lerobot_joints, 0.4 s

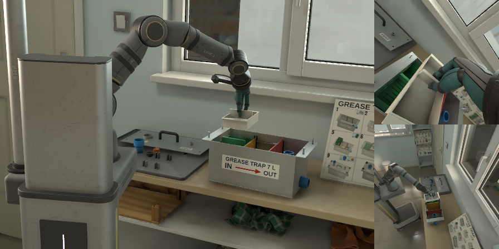R joints 48 35 -11 81 43 42 -63, 425 -411 240, -2 1 -100, 94 -33 -2, 4, tips 12 28 105, 18 44 106, 4 45 105. Torso joints 576. Base. Camera -1311 -408 692, 96 10 -28, 11 -99 3
{"j1.pos": 47.8, "j2.pos": 35.0, "j3.pos": -11.3, "j4.pos": 81.0, "j5.pos": 42.6, "j6.pos": 41.8, "j7.pos": -63.0, "grip.pos": 5, "thumb_x.pos": 11.9, "thumb_y.pos": 27.7, "thumb_z.pos": 104.8, "index_x.pos": 17.6, "index_y.pos": 43.8, "index_z.pos": 106.0, "middle_x.pos": 3.6, "middle_y.pos": 45.5, "middle_z.pos": 105.3, "t1.pos": 575.8, "forward.pos": 0.0, "left.pos": 0.0, "turn_left.pos": 0.0}

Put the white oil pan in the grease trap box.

{"j1.pos": 55.5, "j2.pos": 49.2, "j3.pos": -11.4, "j4.pos": 62.4, "j5.pos": 43.8, "j6.pos": 47.4, "j7.pos": -64.6, "grip.pos": 0, "thumb_x.pos": 12.5, "thumb_y.pos": 34.7, "thumb_z.pos": 102.8, "index_x.pos": 17.2, "index_y.pos": 39.1, "index_z.pos": 104.7, "middle_x.pos": 3.6, "middle_y.pos": 43.5, "middle_z.pos": 104.5, "t1.pos": 575.8, "forward.pos": 0.0, "left.pos": 0.0, "turn_left.pos": 0.0}
